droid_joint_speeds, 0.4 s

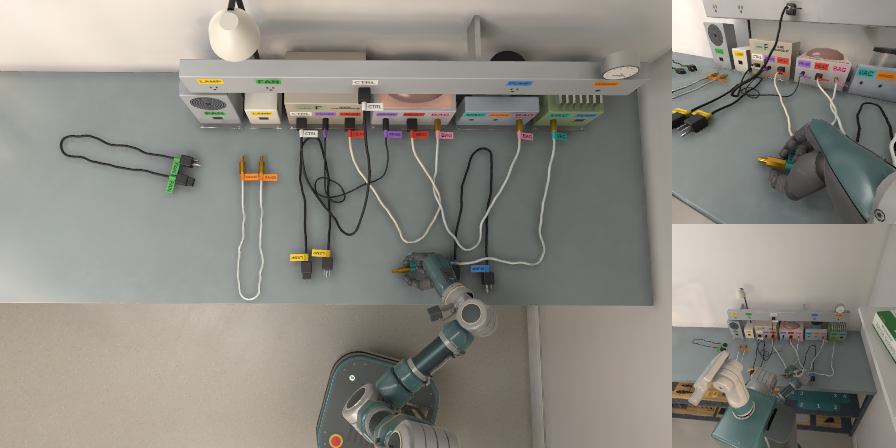R joints 12 -6 120 118 45 -96 -29, 105 -484 854, 55 11 -83, 32 -95 8, 13, tips 19 27 124, 15 66 125, 6 44 74, -10 40 66, -22 39 59. Torso joints 760. Base. Camera 267 -380 2125, 3 -13 -99, -96 -26 0

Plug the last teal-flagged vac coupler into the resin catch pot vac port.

[0.00, 0.00, 0.00, 0.00, 0.00, 0.00, 0.00, 0.93, 0.001, 0.008, 0.001, 0.000, -0.017, 0.000, 0.000, 0.000, 0.000, 0.000, 0.000, 0.000, 0.000, 0.000, 0.000, 0.000, 0.000, 0.000, 0.000]
